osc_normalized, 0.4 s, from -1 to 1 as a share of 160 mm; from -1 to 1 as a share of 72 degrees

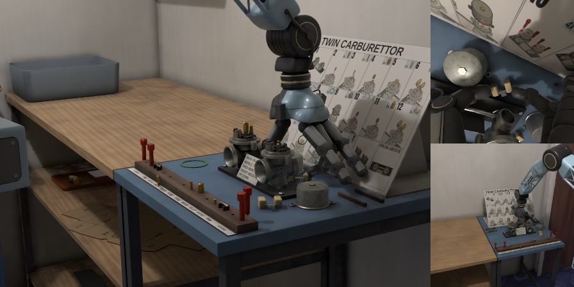R 818 49 818, 1 -7 -100, 18 -98 7, 37, tips 0 -33 158, 30 122 159, 0 28 160, -30 122 159. Base. Camera -172 -953 1232, 59 77 -24, 79 -62 -3

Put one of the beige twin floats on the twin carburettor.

[0.000, 0.001, 0.068, 0.000, 0.000, 0.000, 0.71, 0.000, 0.006, -0.001, 0.000, -0.059, 0.047, 0.000, -0.009, -0.002, 0.000, -0.059, 0.041, 0.000, 0.000, 0.000]
